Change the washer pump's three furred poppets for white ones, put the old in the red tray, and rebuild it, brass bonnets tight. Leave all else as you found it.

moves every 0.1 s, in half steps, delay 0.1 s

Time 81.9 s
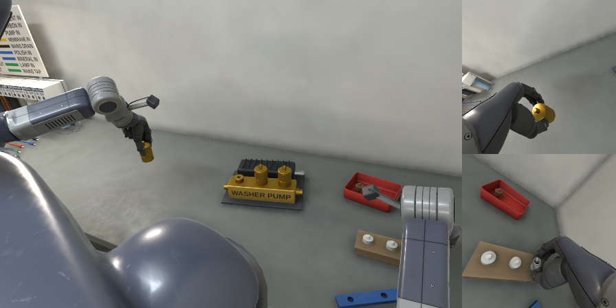C531 R591639368500600500574500567015t515532624i524562625m506561626r490540563l479539557e545616282 L426604450500600500504500400031t516475624i524430625m507430625r490457556l478459551e351563401

R497444500m500493497r500500497l500500498e524470507
R492440503i499494498r500500497l500500498
R476444513500496500500
R460452528500492500500r500501497l500501498
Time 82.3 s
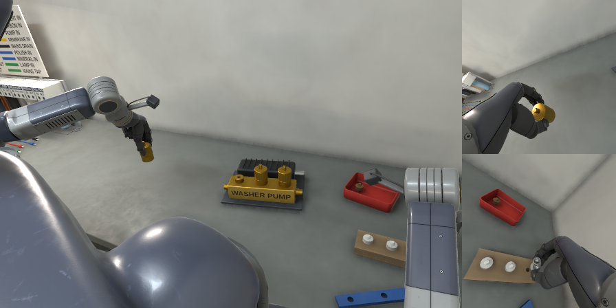C531 R591628369500600500574500567015t515532624i524562625m507561626r491540560l479540554e549611283 L426604450500600500504500400031t516475624i524430625m507430625r490457556l478459551e351562401

R441464541500490500500
R429476548500488500500e511486538
R423482551500488500500r499501499l500501499e509484542
R423482551500490500500
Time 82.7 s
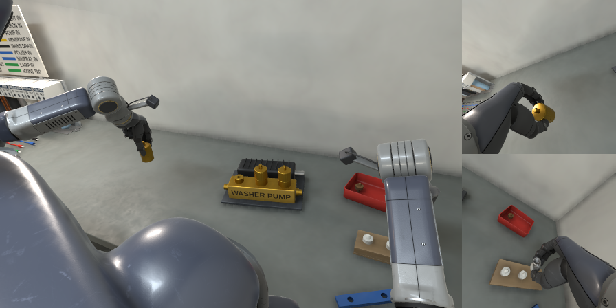C531 R579620378500600500569500573015t515532624i524561625m507561625r491541557l479541552e552608290 L426604450500600500504500400031t516475624i524430625m507430625r490457556l478459551e351563401

R425480552501490501500
R426482551501490501500m499494498r500502499
R425482550500490500500
R423482551500490500500e498476559
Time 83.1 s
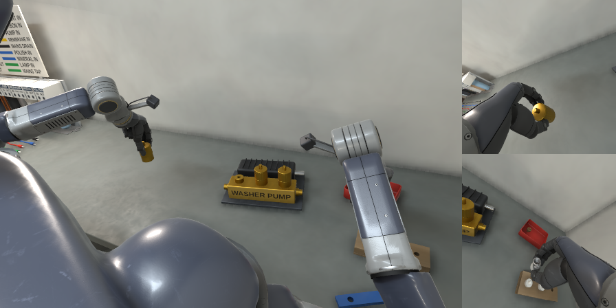C531 R562617390500600500563500578015t515532624i524561625m506561625r490542556l478542551e553605301 L426604450500600500504500400031t516475624i524430625m507430625r490457556l478459551e351563401

R426480551500490500500e496474560
R426482551501490501500e489476561
R426482551501490501500
R425482550500490500500
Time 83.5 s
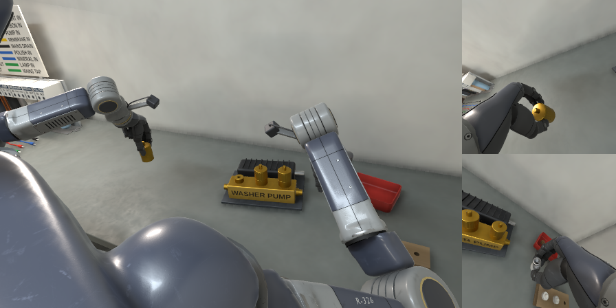C531 R545613402500600500557500582015t515532624i524561625m506561626r490543556l478542551e551600314 L426604450500600500504500400031t516475624i524430625m507430625r490457556l478459551e351562401

R425484550500490500500
R425486552501490501500
R425490552501490501500e472476559
R425494550501490499500
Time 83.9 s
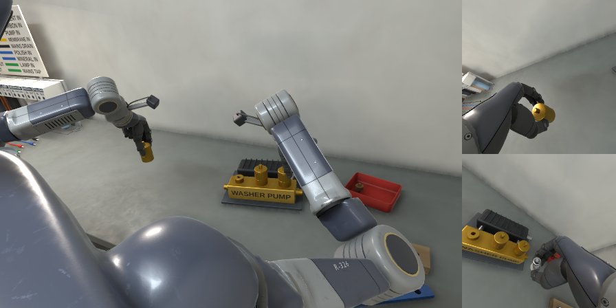C531 R528609414500600500550500587015t515532624i524561625m506561626r490543556l478542551e546595329 L426604450500600500504500400031t516475624i524430625m507430625r490457556l478459551e351562401

R425498550500490500500 Lt502484496i498507499m499506498
R425498550501488501500
R426498551503488500500
R427502550501490499500e451476548
